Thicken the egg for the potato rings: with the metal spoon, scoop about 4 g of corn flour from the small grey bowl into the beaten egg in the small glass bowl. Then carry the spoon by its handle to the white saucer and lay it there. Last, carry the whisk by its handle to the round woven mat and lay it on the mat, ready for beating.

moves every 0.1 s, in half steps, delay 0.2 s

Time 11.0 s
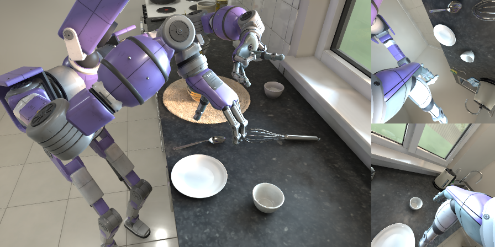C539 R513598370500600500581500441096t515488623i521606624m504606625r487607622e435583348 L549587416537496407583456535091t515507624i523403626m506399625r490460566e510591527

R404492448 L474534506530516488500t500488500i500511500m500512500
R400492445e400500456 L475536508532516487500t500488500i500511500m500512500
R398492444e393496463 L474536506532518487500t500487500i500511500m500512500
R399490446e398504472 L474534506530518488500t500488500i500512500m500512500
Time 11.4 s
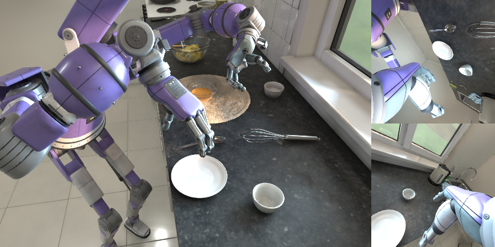C539 R493597359501600500581499441096t515488623i521606624m504606625r487607622e415582337 L543595417526514405581443514061t515492624i524418626m506415625r490460566e511589525

R399490446e398514476 L474536506532518489500t500490500i500511500m500512500e509492479
R401490447 L474536504532516489500t500491500i500506500m500507500
R398492444 L474538504532516487500t500498500i500504500m500505500
R401492447 L474534504530518488500t500497500m500503500
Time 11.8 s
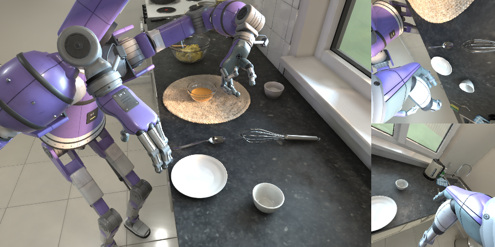C539 R471595348501600500581499442096t515488623i521606624m504606625r487607622e393584331 L537604418516534407576436490034t515479624i524431626m506429625r490460566e513586521

R407492451 L474534504530518488500t500500499m500501500
R414492453 L474536504532516487500t500493499i499504499m500503499r500500499
R433494462 L474534504532516487500t500499500i500500499m500501500r500500499
R453496474 L474534504532516487500t500497500i500501500m500502500
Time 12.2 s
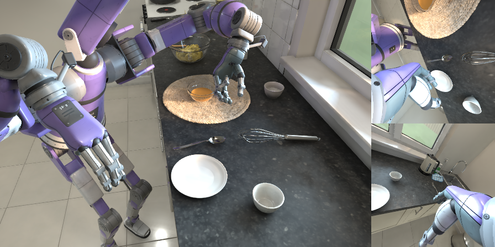C539 R451593337501600500581499442096t515488623i521606624m504606625r487607622e374590331 L531612420509553415567434466028t515476624i524433625m506431625r490460566e514583516

R475498486 L474536504532518487500t501492499i500503500m500505499r500500498e510490466
L474536504530518488500t500499500i500499500m500501500r500500501e511494463
L474536504530518490500t500502500i500498500m500498500
L474536504532516489500t499505501
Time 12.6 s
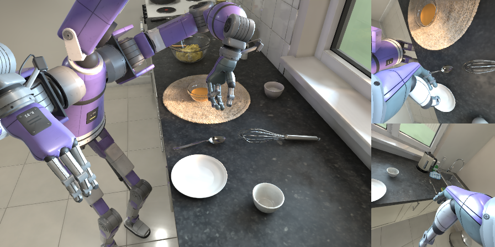C539 R445593333500600500581500442096t515488623i521606624m504606625r487607622e368591332 L525620421505570428555438444019t516470623i523436625m506435625r490460565e516581509

L473536502532516487500
L470536501532516487500
R500500500 L471538503530516488500
L473540502530518488500
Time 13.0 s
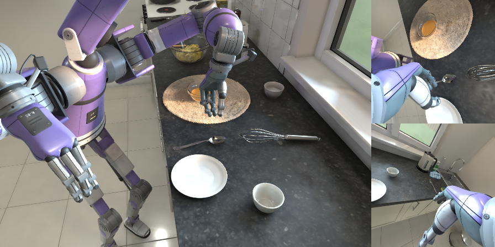C539 R445593333500600500581500441096t515488623i521606624m504606625r487607622e368591332 L519628422504584446542450424027t515475624i524433625m506432625r490460566e517577499

L475544502530518488500
L475548502530516488500
L477548501530516488500e499492438
L478544500526514490500
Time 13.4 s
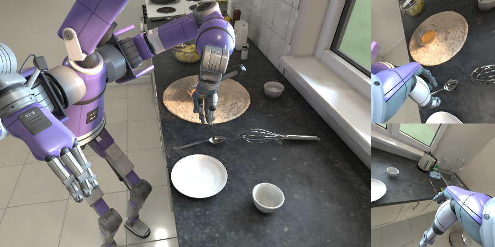C539 R445593333500600500581500441096t515488623i521606624m504606625r487607622e368591332 L514638424506594465528465411027t515475624i524433625m506432625r490460566e518576488

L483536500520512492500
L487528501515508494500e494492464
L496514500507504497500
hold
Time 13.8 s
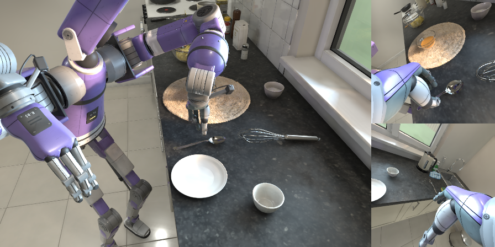C539 R445593333500600500581500441096t515488623i521606624m504606625r487607622e368591332 L510646424509597480518478404027t515475624i524433625m506432625r490460566e518575478

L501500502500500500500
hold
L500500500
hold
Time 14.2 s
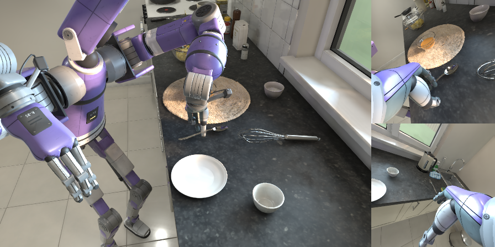C539 R445593333500600500581500441096t515488623i521606624m504606625r487607622e368591332 L510647424510598481517479404027t515475624i524433625m506432625r490460566e517575477

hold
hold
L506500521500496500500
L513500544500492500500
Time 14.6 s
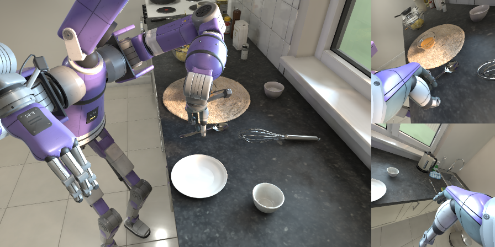C539 R445593333500600500581500441096t515488623i521606624m504606625r487607622e368591332 L510647424510598480517479404027t515475624i524433625m506432625r490460566e517575477

L518498562500488500500
L520498565500486500500
L517498553500488500500
L513498538
